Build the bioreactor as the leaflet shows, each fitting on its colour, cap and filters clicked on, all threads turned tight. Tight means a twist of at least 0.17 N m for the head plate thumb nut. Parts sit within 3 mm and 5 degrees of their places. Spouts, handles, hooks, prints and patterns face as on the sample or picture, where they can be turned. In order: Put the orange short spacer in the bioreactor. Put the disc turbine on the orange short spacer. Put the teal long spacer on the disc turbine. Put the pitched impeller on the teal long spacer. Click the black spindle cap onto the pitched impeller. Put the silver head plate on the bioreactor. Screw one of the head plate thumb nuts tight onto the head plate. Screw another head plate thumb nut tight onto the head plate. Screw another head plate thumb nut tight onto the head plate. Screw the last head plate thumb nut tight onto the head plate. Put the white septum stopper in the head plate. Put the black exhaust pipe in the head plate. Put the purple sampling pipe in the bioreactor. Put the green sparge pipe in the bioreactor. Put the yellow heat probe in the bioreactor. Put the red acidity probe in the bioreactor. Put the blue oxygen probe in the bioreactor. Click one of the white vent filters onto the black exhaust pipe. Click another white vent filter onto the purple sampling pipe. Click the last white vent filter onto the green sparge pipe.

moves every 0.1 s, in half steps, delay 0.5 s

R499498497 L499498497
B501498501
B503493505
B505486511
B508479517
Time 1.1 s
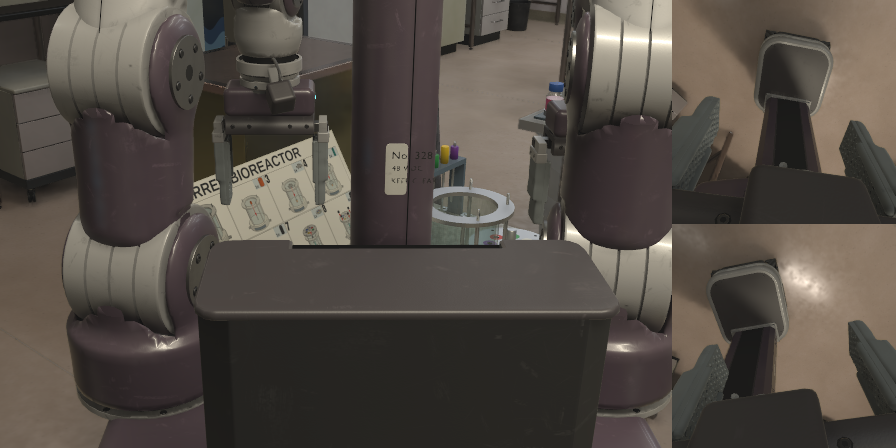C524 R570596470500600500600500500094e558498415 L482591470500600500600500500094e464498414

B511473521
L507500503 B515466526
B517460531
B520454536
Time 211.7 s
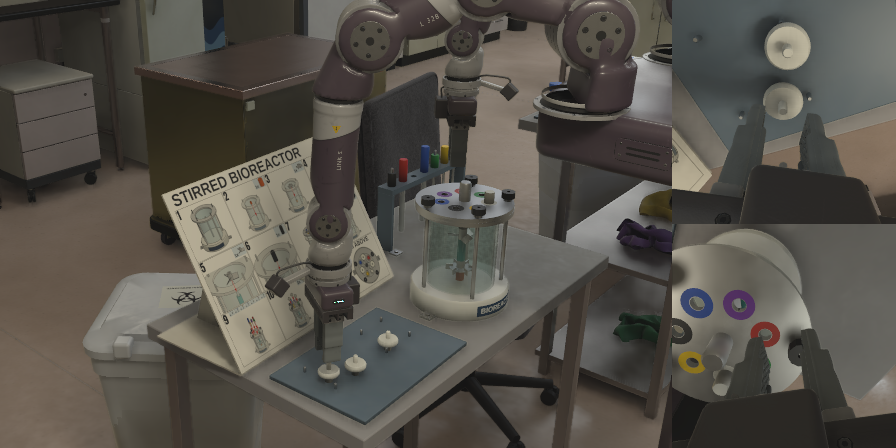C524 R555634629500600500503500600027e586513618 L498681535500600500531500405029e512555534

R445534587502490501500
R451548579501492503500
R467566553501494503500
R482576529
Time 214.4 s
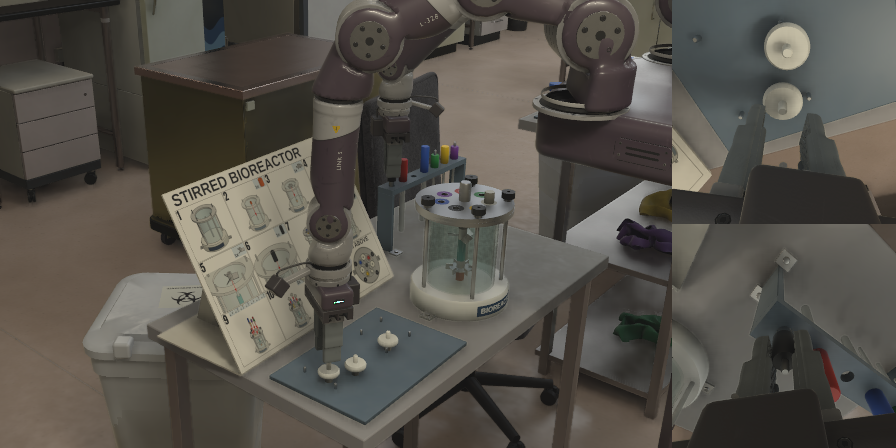C524 R531654667500600500487500599017e578553641 L498681535500600500531500405029e512555534

R541470396499542497500
R543480396498544499500
R544486395498544499500
R544490395498544499500
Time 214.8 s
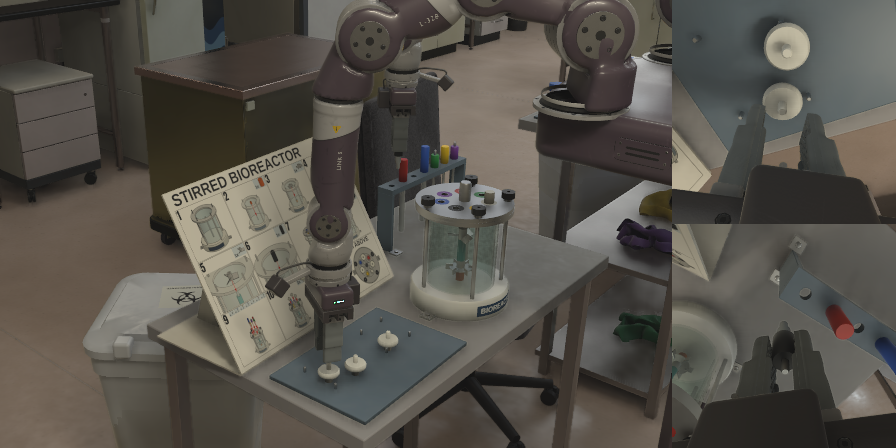C524 R533637659499600501499499600017e580534637 L498681535500600500531500405029e512555534

R542494394498544499500
R542496394498542499500
R540498397498536499500
R538502403497528501500
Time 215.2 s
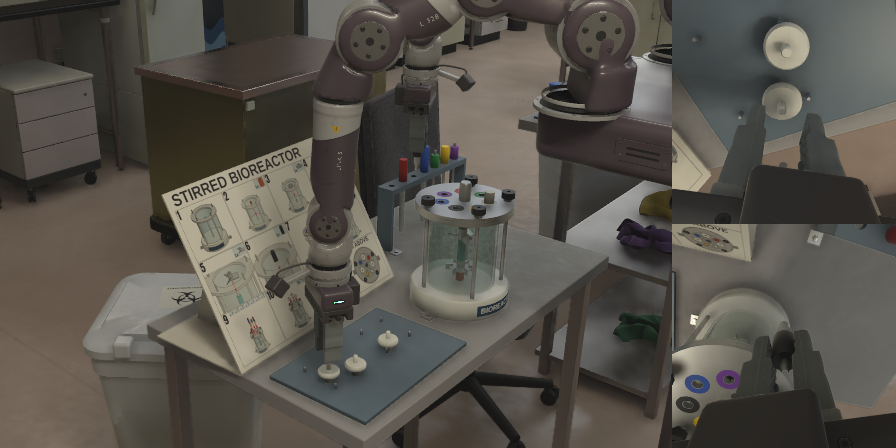C524 R541632637499600501529499596017e582520625 L498681534500600500531500405029e512555534

R533508423497518501500
R523510445498510499500
R514510469
R508508488
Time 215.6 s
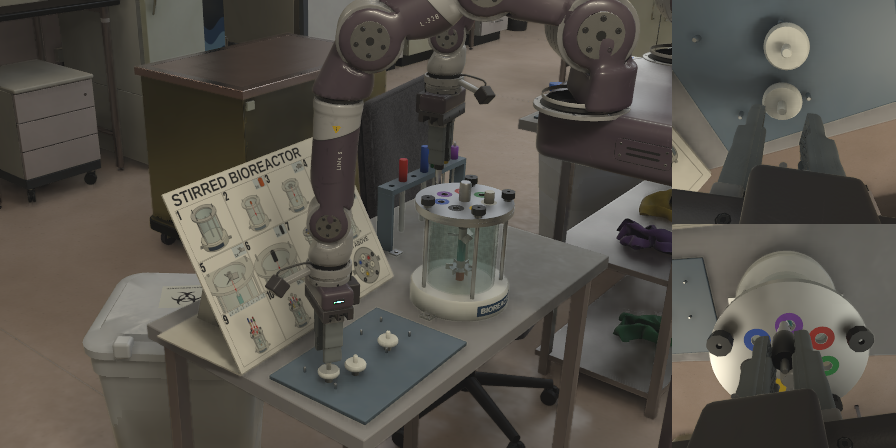C524 R549630615500600501556499583017e584513612 L498681534500600500531500405029e512555534

hold
hold
hold
R503508499
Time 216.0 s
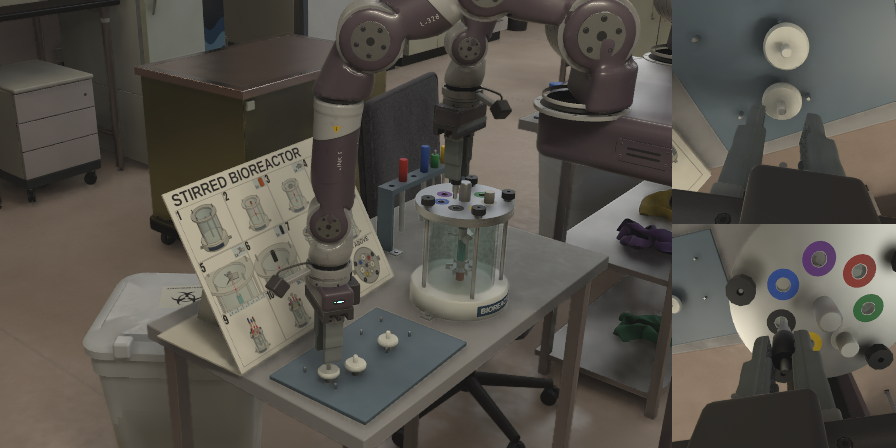C524 R554632601500600501565499576017e586511602 L498681534500600500531500405029e512555534

R503516499
R502520501
R502520501
R502526501
R504530500
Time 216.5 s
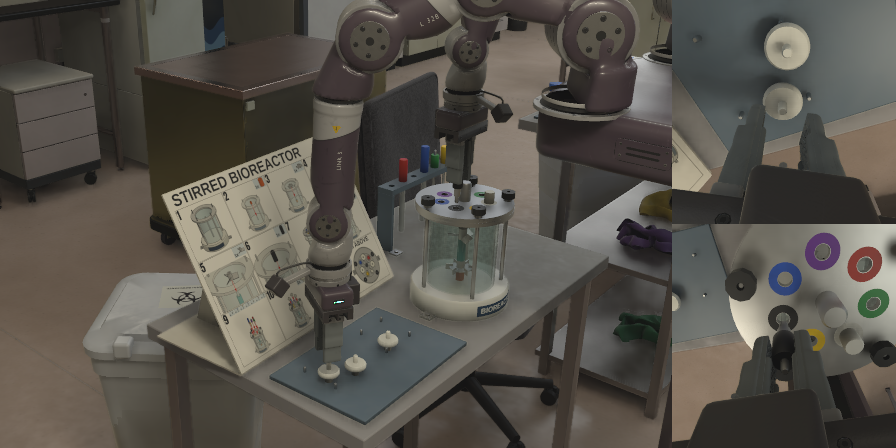C524 R554633600500600500565500576017e585512601 L498681535500600500531500405029e512555534

R506530501
R506534501
R508532501
R509534500
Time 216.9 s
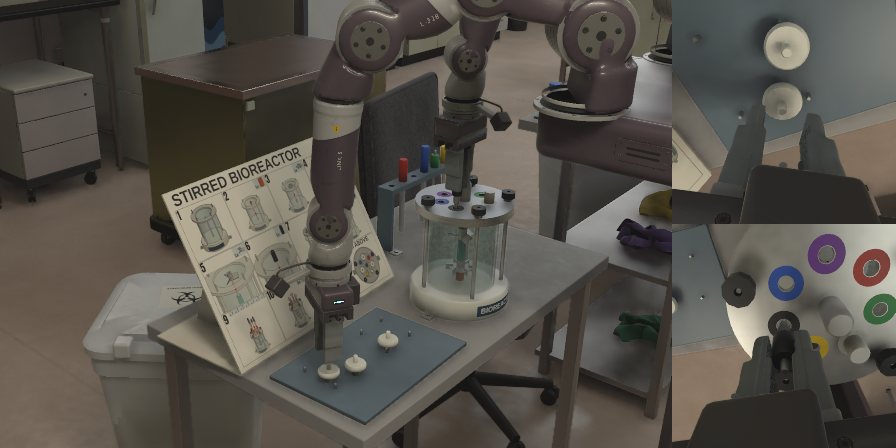C524 R554637600500600500565500576017e583516601 L498681534500600500531500405029e512555534

hold
hold
hold
R506516501
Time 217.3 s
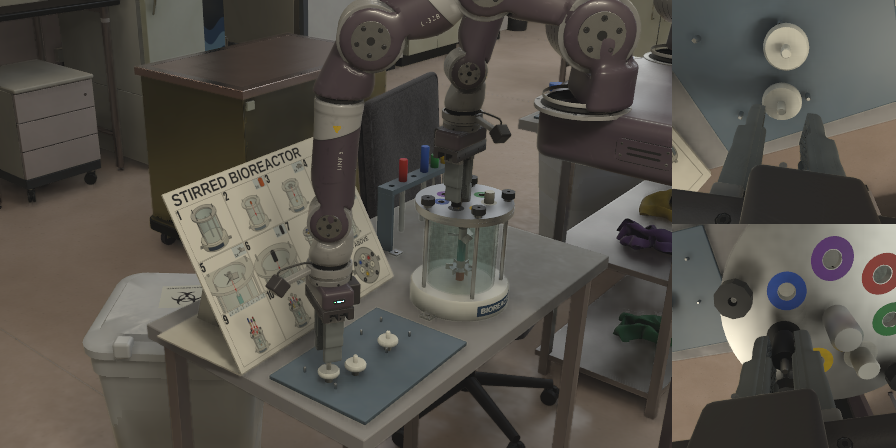C524 R554642600500600500565500576017e581520600 L498681534500600500531500405029e512555534

R502504501500500500510
R502502501500500500507
hold
hold
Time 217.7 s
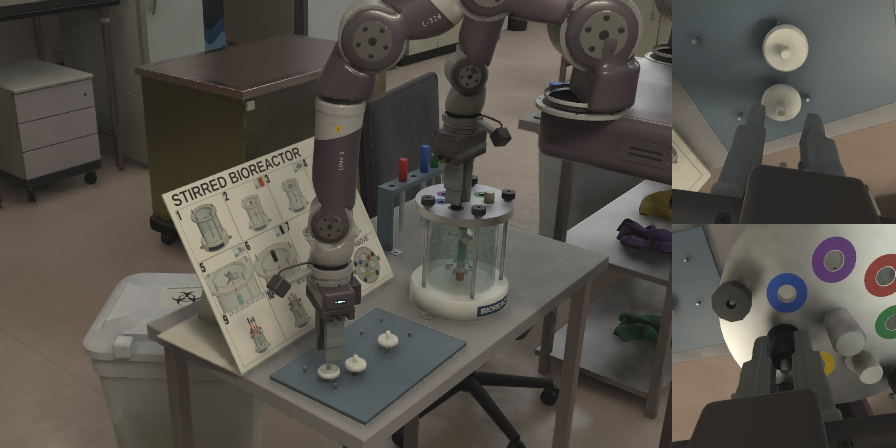C524 R554643600499600500565500576017e581521600 L498681534500600500531500405029e512556534

hold
hold
hold
hold
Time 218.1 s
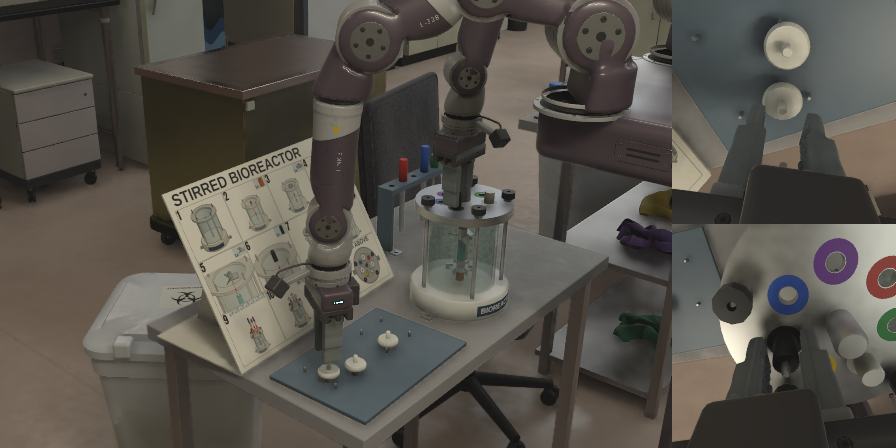C524 R554644600500600500565500576024e581521600 L498681534500600500531500405029e512556534

hold
hold
R504484500
R504470500
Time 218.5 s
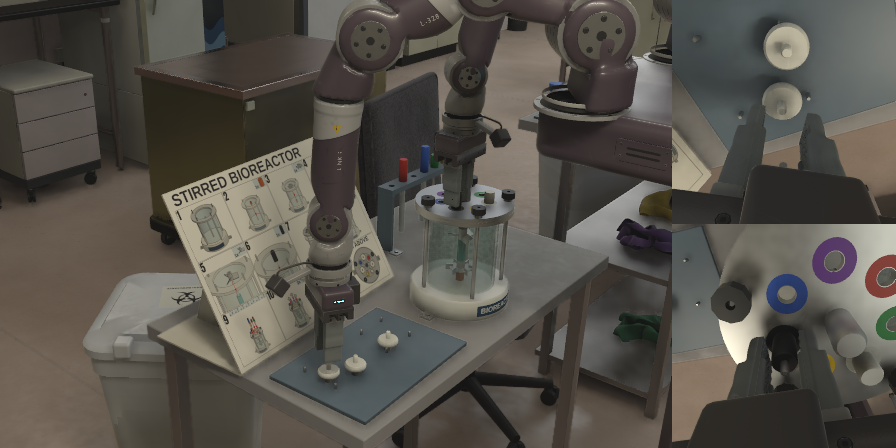C524 R554643600500600500565500576024e581521600 L498681534500600500531500405029e512555534

R504456502
R505452509500500500503
R507458532
R510472560
R513486587
R515494603
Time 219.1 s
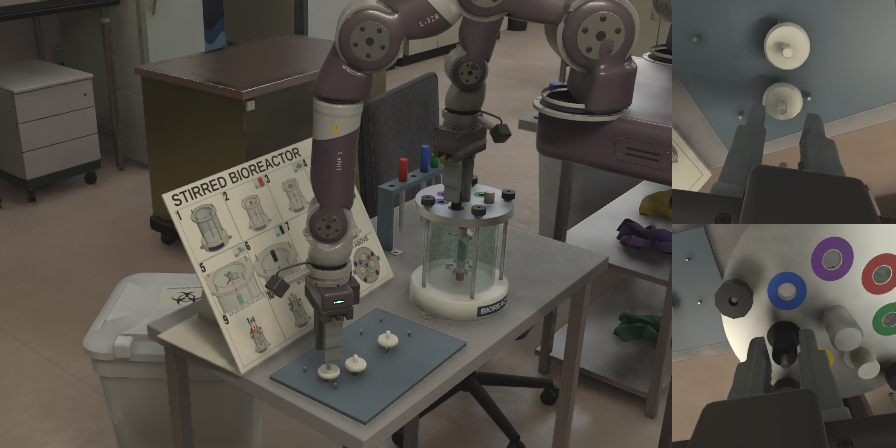C524 R554640600499600500565500576024e582518600 L498681535500600500531500405029e512555534

R516498609501502498500
R518498609
R516498609
R516498610
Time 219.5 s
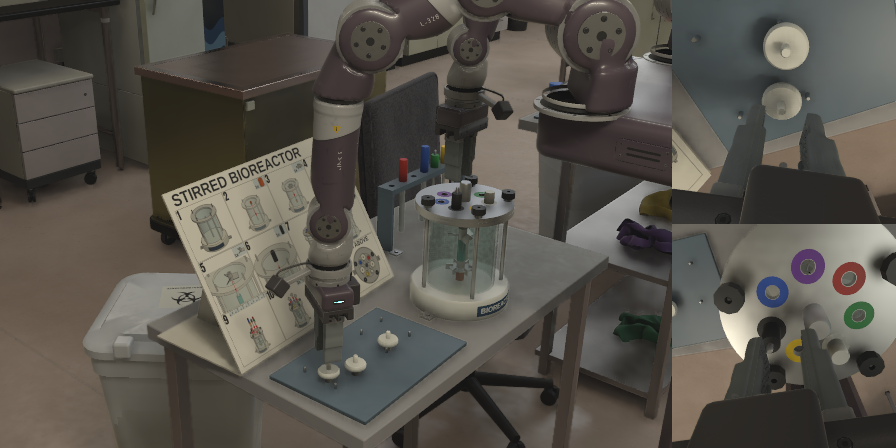C524 R555632606499600500565500576027e586511605 L498681534500600500531500405029e512555534

R517500611
R517500611
R516500610
R516502610
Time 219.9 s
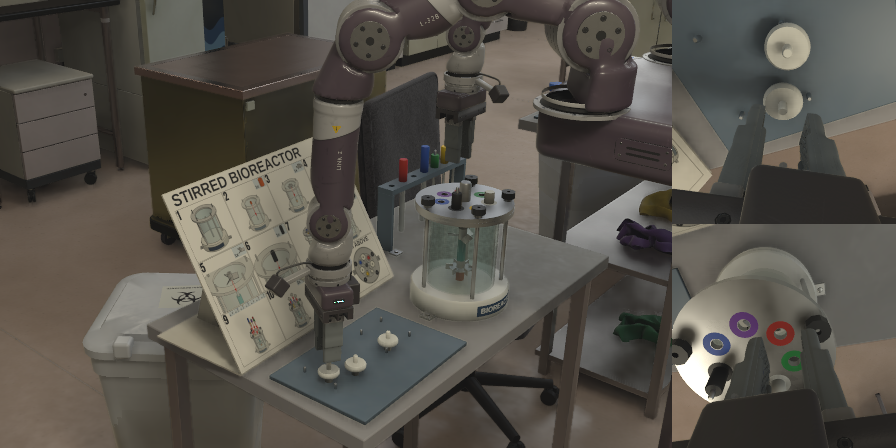C524 R558632628500600500566500575027e588511619 L498681535500600500531500405029e512555534

R517504611
R517506611
R516508610
R516512609
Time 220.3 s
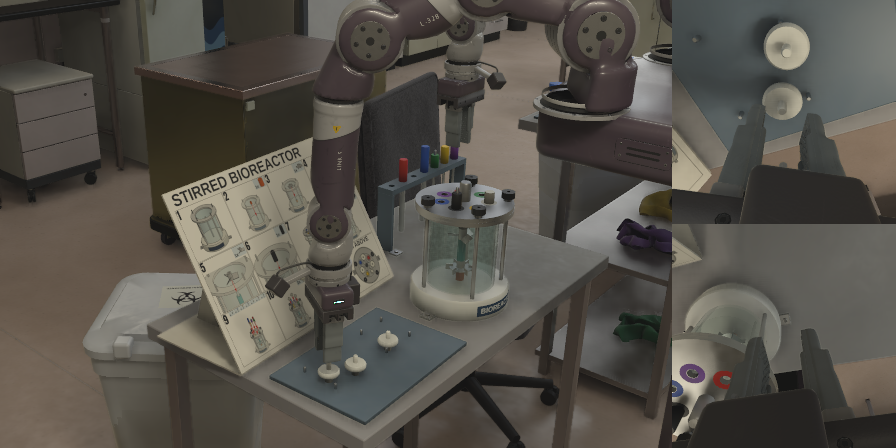C524 R561632651500600500566500575027e592513634 L498681535500600500531500405029e512555534

R516518609
R515526608
R515538603
R512550594502500501500
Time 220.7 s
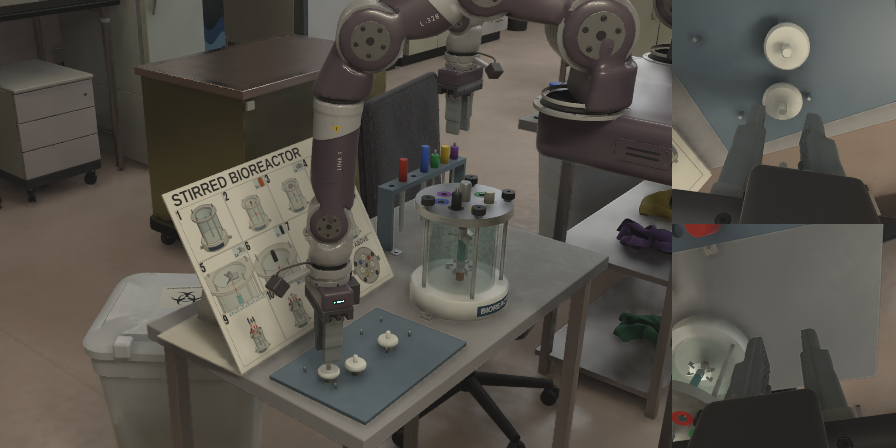C524 R564632674500600500566500575027e596518646 L498681535500600500531500405029e512555534

R511568569
R507580543
R504574520
R502556505
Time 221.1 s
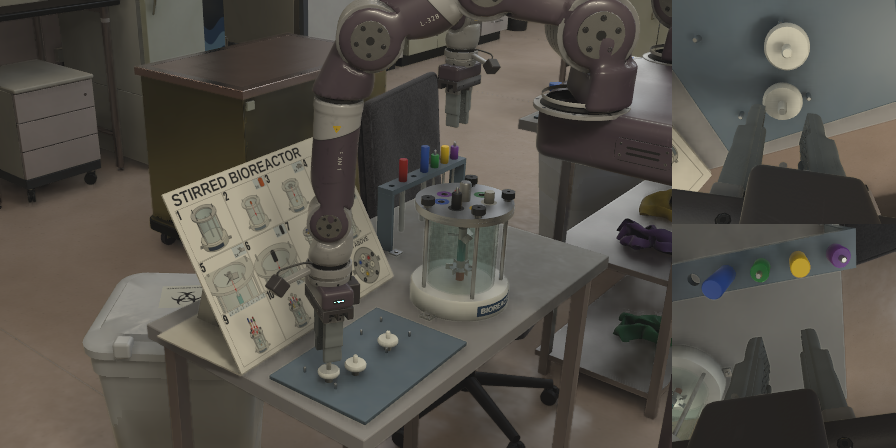C524 R567636696500600499566500575027e599529658 L498681535500600500531500405029e512555534

R501534498
R501516498
R500504500
hold
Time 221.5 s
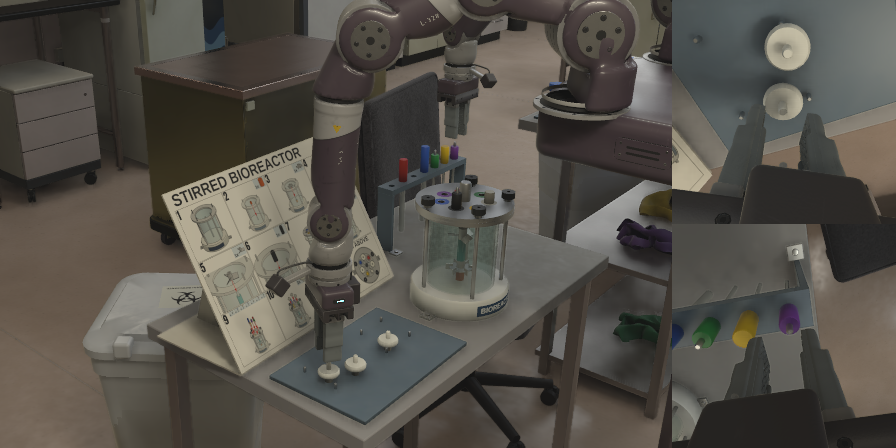C524 R569649711500600499566500575027e601548666 L498681535500600500531500405029e512555534

R503500499
hold
hold
hold
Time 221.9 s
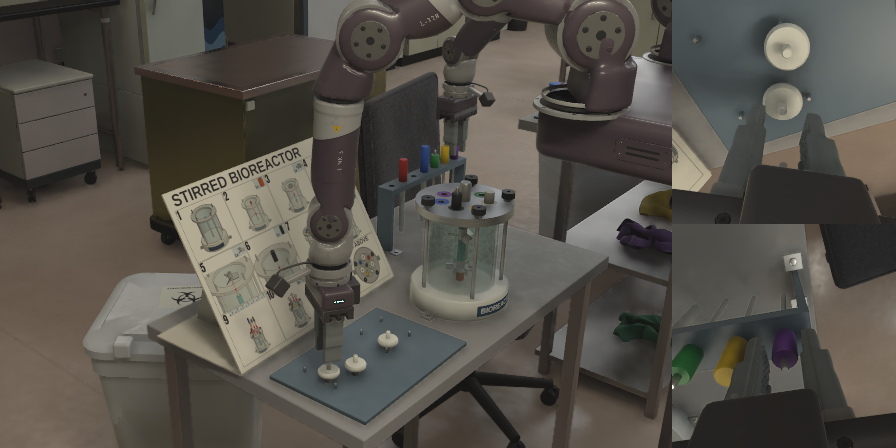C524 R569658711500600500566500575027e601557667 L498681535500600500531500405029e512555534

R501498498500500500473
hold
hold
hold
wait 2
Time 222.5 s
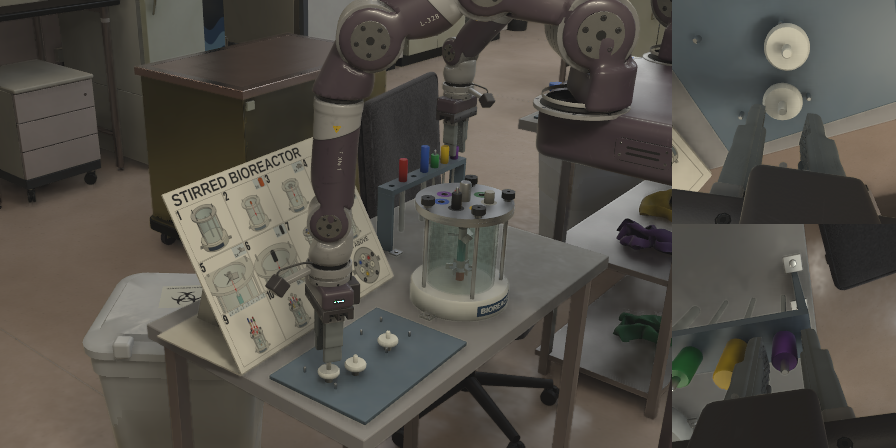C524 R569658712500600500566500575027e601557667 L498681535500600500531500405029e512555534

R503484499
R503466499
R503438499
R503414497
R503396497
R504390495
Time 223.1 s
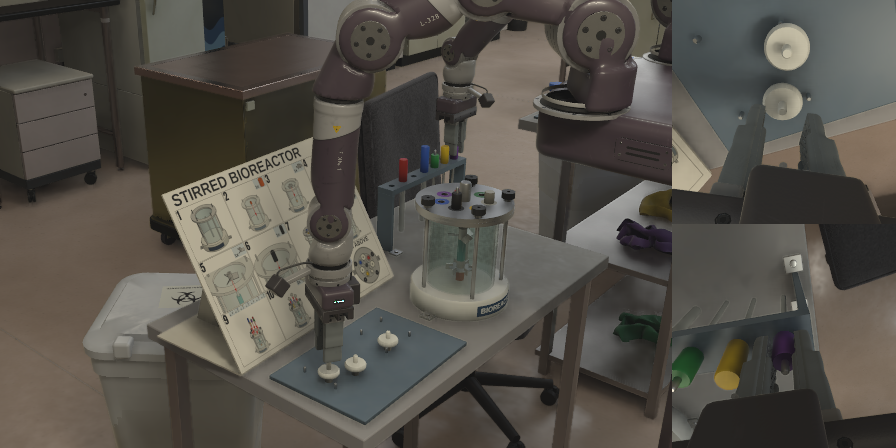C524 R569658711500600500566500575017e601557666 L498681535500600500531500405029e512555534

R501392487
R499398473
R494414447
R488432420
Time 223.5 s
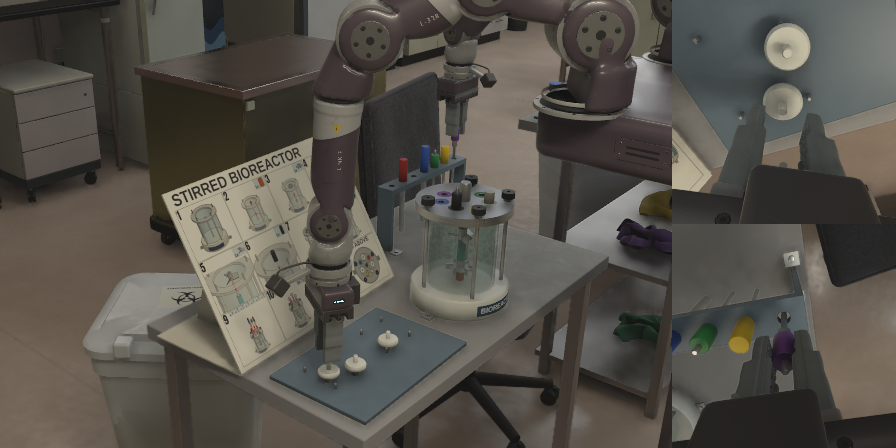C524 R569644712500600501566500575017e601546666 L498681535500600500531500405029e512555534

R485450403
R484462396
R484474391
R482482391
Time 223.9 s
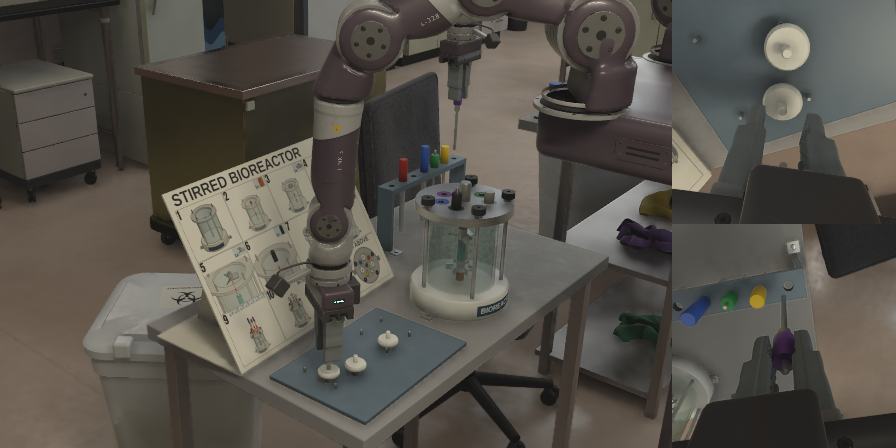C524 R569623708500600501566499575017e603527662 L498681535500600500531500405029e512555534

R482488391
R484490391
R484492391
R482494391
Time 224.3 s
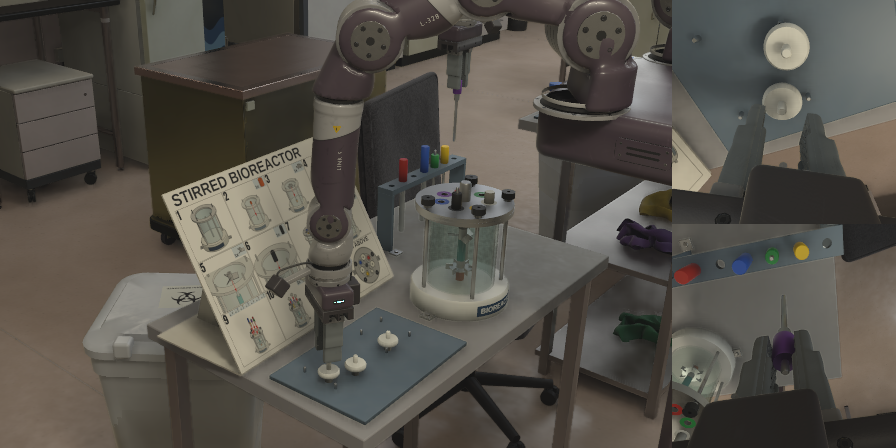C524 R565613689500600501566499575017e602512651 L498681534500600500531500405029e512555534

R483498389
R483500389
R484500391
R484500391
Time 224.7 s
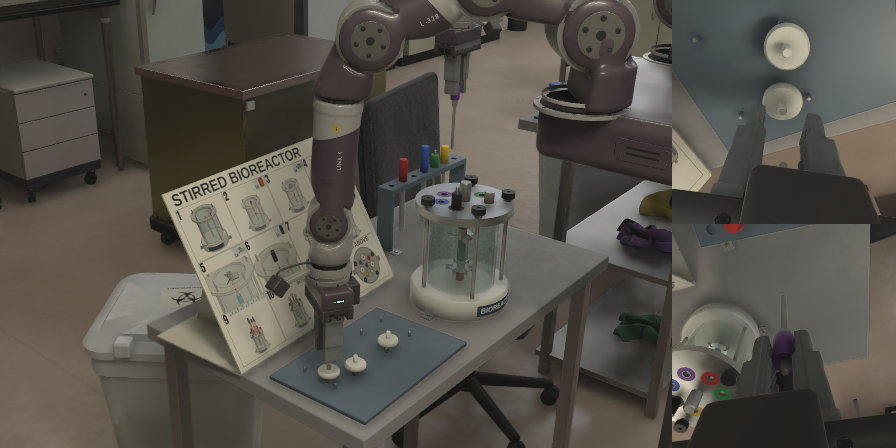C524 R560611666500600501566499575017e600504638 L498681535500600500531500405029e512555534

R484498396
R485500403
R489506423
R493510444
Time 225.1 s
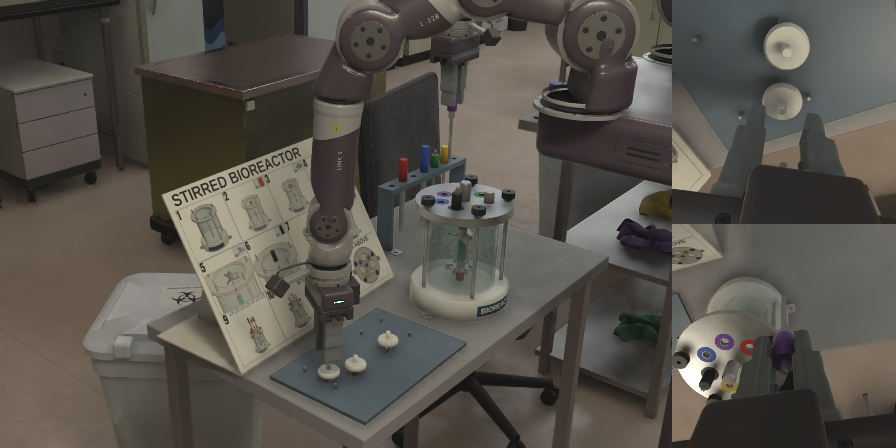C524 R556611643500600501566499575017e598500626 L498681534500600500531500405029e512555534

R496510470
R499506488
R503504497
hold
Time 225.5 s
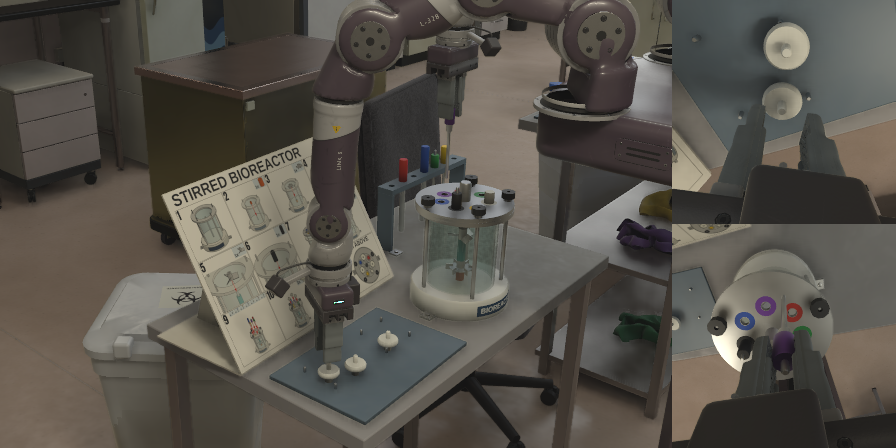C524 R552611623500600501566499575017e596499614 L498681534500600500531500405029e512555534

hold
hold
R501506503
R501514503
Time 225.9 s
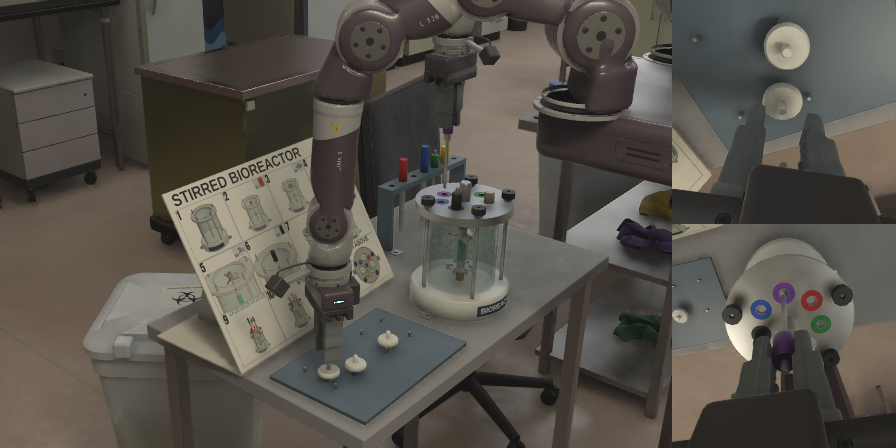C524 R550613617500600500566500575017e594500610 L498681535500600500531500405029e512555534

R501520503
R502522501
R504534500
R504546500
R504560500
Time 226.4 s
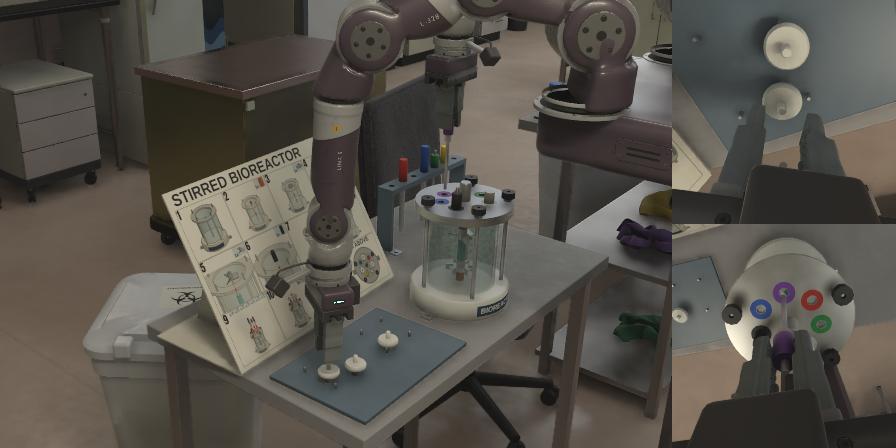C524 R550614617500600500566500575017e593501610 L498681534500600500531500405029e512555534

R503566499
R503566499
R504560500
R504548500
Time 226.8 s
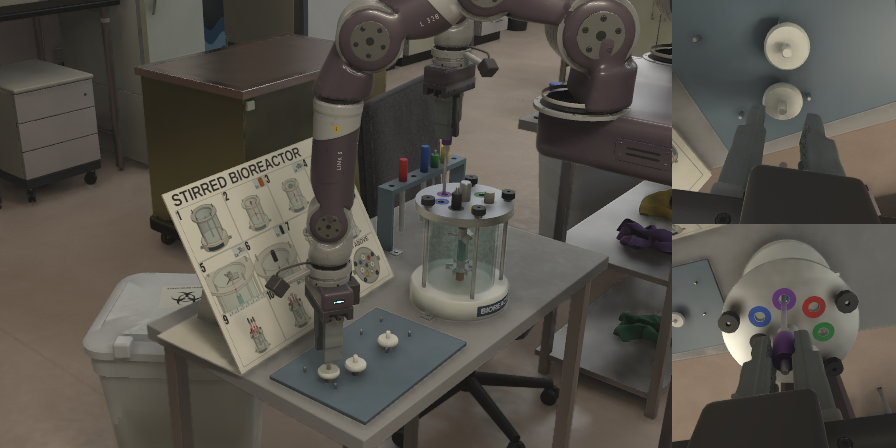C524 R550619617500600500566500575017e590505611 L498681535500600500531500405029e512555534

R504536500
R507530499
R507530499
R507534499
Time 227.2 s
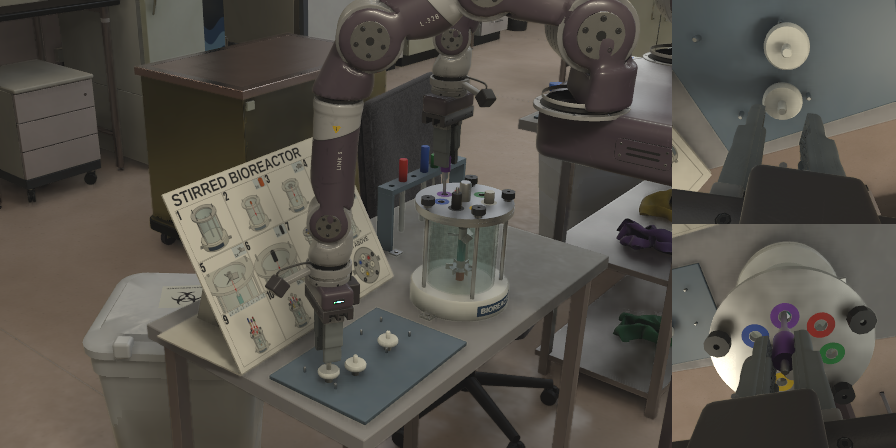C524 R550633617501600500566499575017e584514612 L498681535500600500531500405029e512555534

R507532499
R510526498
hold
hold
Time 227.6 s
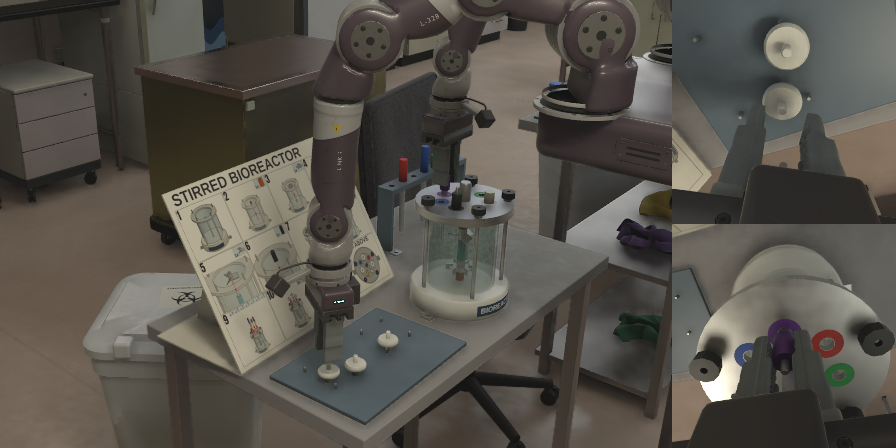C524 R551641617500600501566500575017e581520612 L498681534500600500531500405029e512555534

R505514498
R503502499498500499510
R503500499498500499507
R503500499500500500500
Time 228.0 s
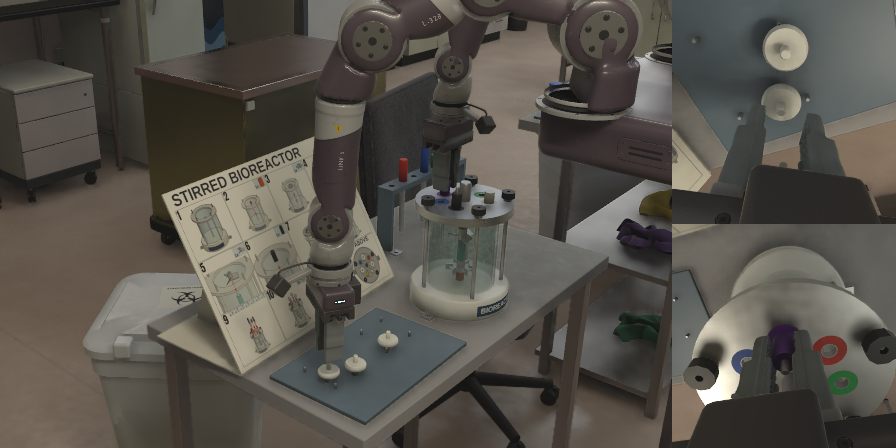C524 R551643617499600500566500575017e581522612 L498681534500600500531500405029e512556534

R504496500
R504496500
hold
hold
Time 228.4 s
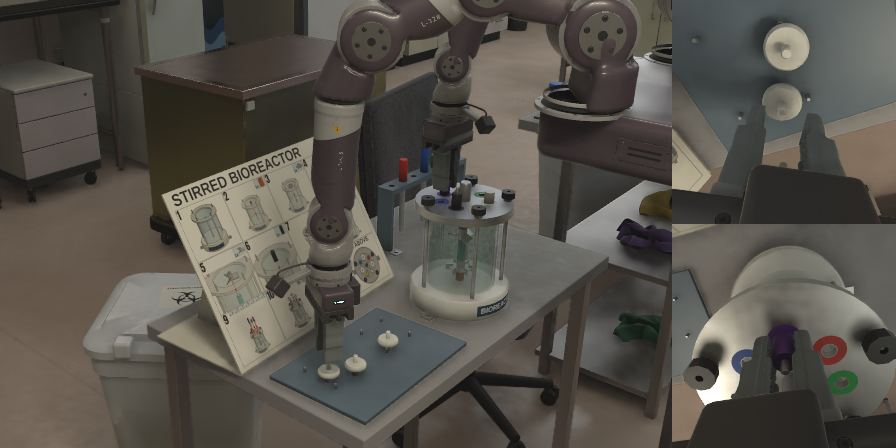C524 R551643617500600500566500575025e581522612 L498681535500600500531500405029e512556534

hold
R502484501
R504466500
R504454502
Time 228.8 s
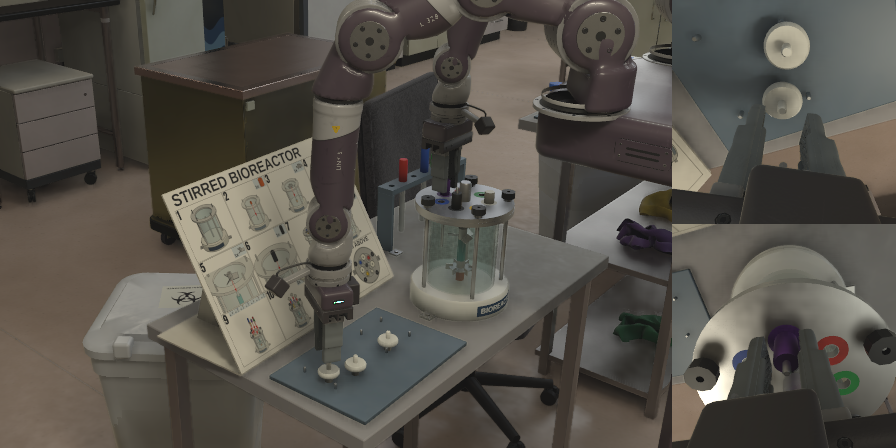C524 R551643617500600500566500575024e581522612 L498681534500600500531500405029e512555534

R504452511500498500503
R506460540500492500500
R509474572500486500500
R508488598500478500500
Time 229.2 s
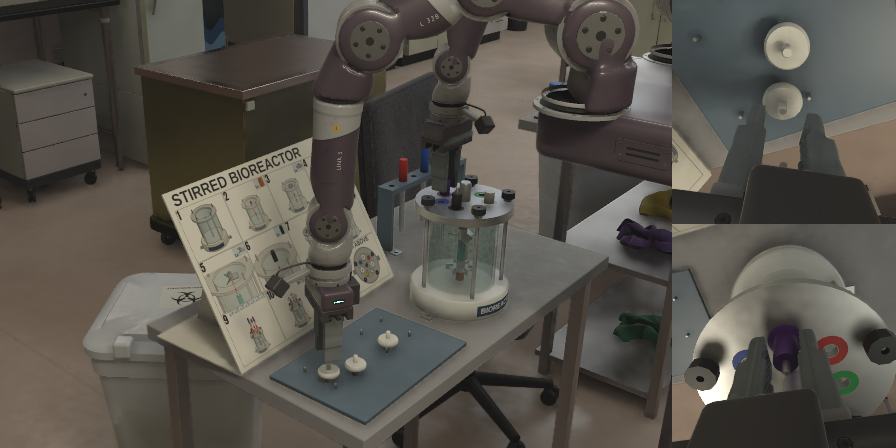C524 R551642617500600500566500575024e581521612 L498681535500600500531500405029e512555534

R509496612500472500500
R511498615501466498500
R511498615503464499500
R511500615502462501500
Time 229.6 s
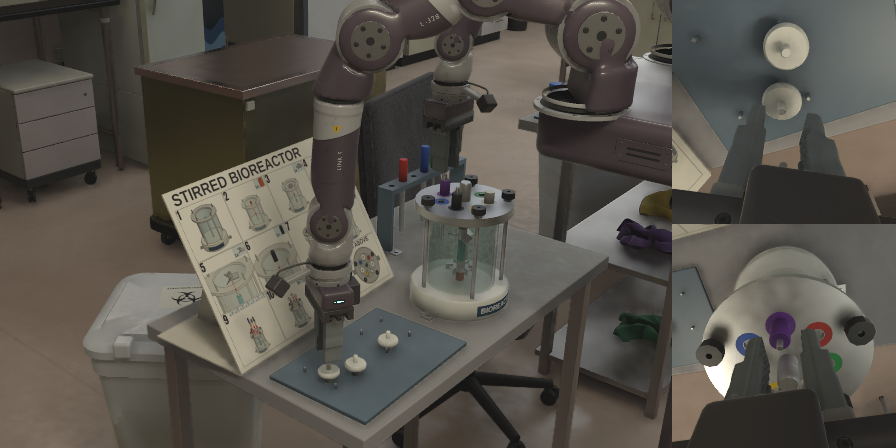C524 R551633620499600500564500577027e585514614 L498681534500600500531500405029e512555534

R511502615502460501500
R511504617502460501500
R509508616503462499500
R509516616503464499500
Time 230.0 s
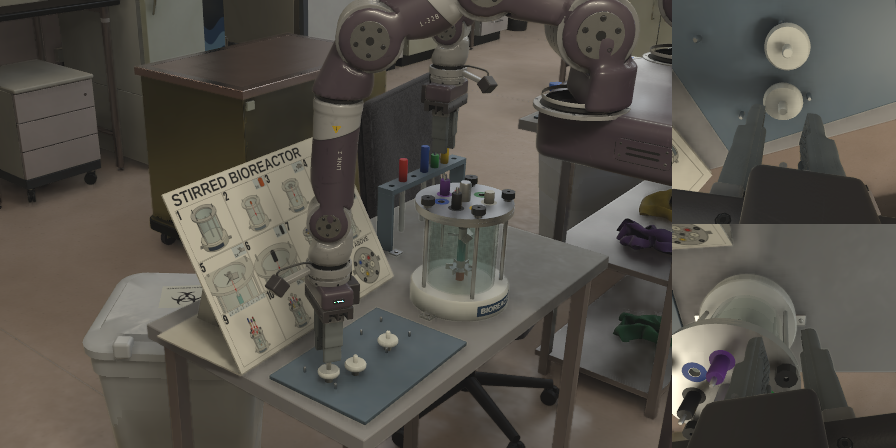C524 R552632642500600499548501588027e588515627 L498681535500600500531500405029e512555534

R510524614502466501500
R509540605502470501500
R508556589502476501500
R507574558502486501500
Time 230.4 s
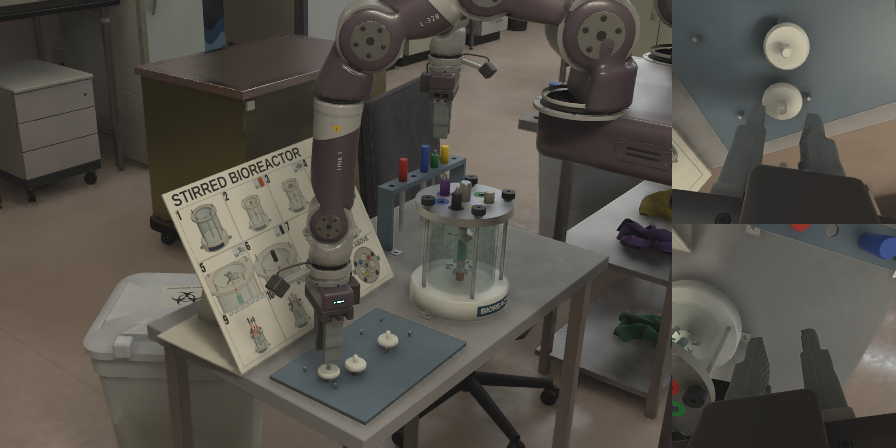C524 R554632666500600499522501598027e591520641 L498681534500600500531500405029e512555534

R503584528504494502500e493584521
R503576508e490566513
R502560501
R501536498502500501500
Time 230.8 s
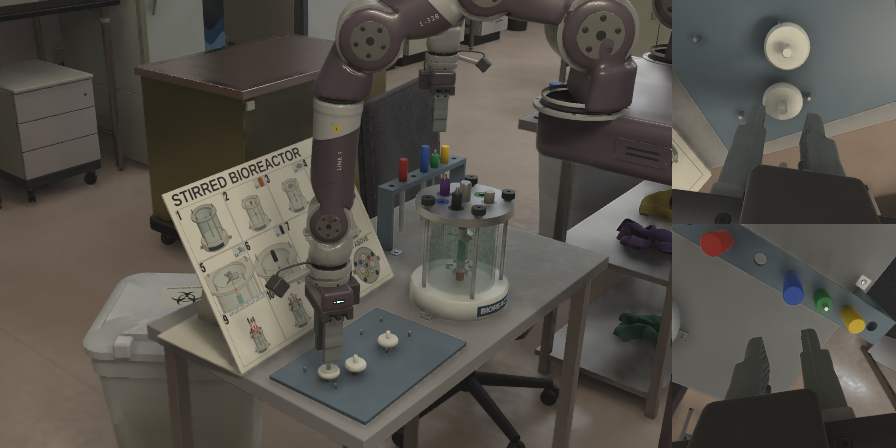C524 R556637689500600499498501600027e593532654 L498681535500600500531500405029e512555534

R501518498
R503506499
hold
hold
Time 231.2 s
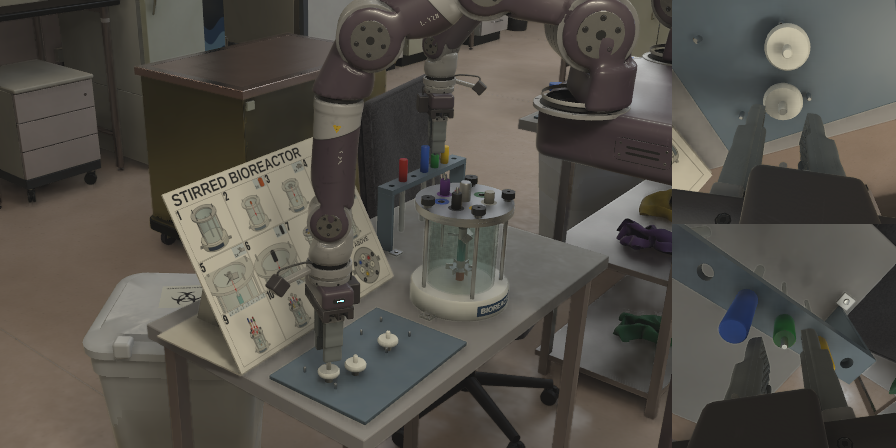C524 R557653697500600499492501600027e592548659 L498681535500600500531500405029e512555534

hold
R503498499500500500473
hold
hold
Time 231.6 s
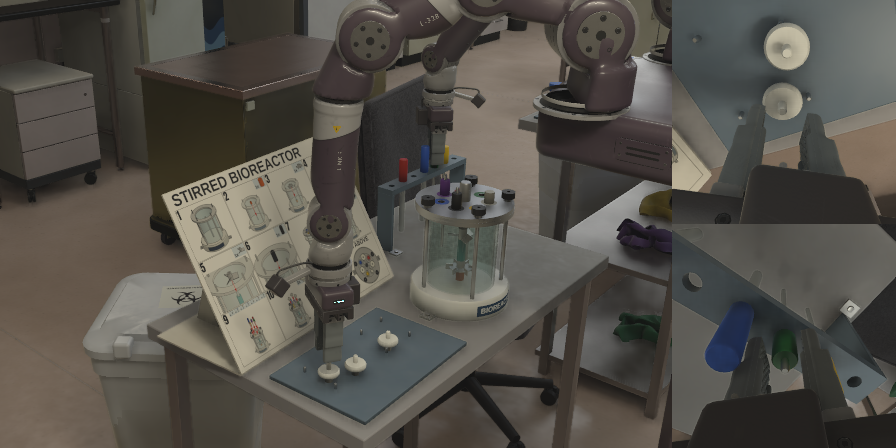C524 R557658697500600500491500600027e592553659 L498681535500600500531500405029e512555534

hold
hold
hold
R503484499
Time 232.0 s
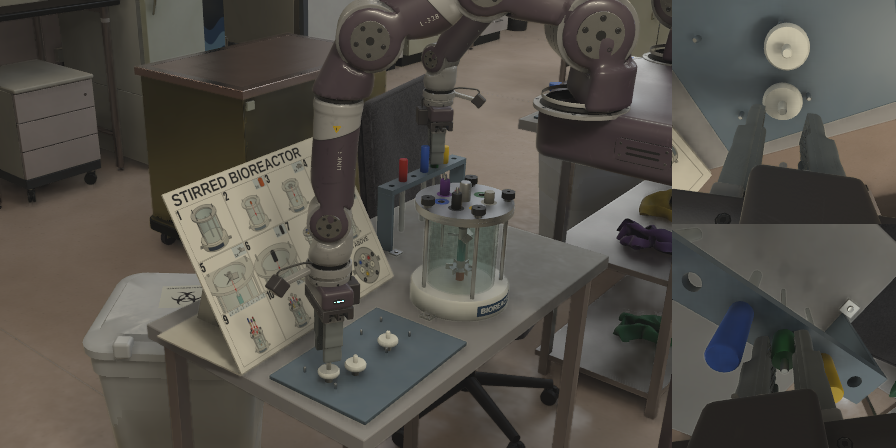C524 R557658697500600500492500600017e592553659 L498681535500600500531500405029e512555534

R503466499
R503436499
R503410499
R503392499
R503388497
R504386495498502499500
R505388489498506499500
